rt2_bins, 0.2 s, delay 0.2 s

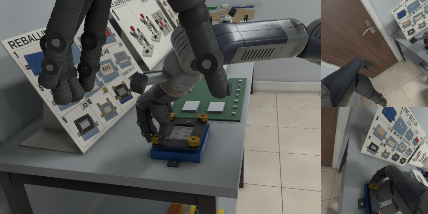R 484 -45 49, 0 0 -100, 84 -54 0, 13, tips 12 32 124, 23 60 125, 3 60 124, -10 43 56, -22 42 51. L 362 290 302, 0 0 -100, -100 0 0, 96, tips 15 12 123, 21 -106 124, 4 -106 125, -13 -107 122, -28 -104 102. Base. Camera 272 521 390, 30 -86 -41, -95 -29 -9

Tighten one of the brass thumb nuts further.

0 128 128 129 128 128 120 255 129 128 128 128 128 128 128 128 128 128 128 128 128 128 128 128 128 128 128 128 128 0 128 128 128 128 128 128 128 128 128 128 128 128 128 128 128 128 128 128
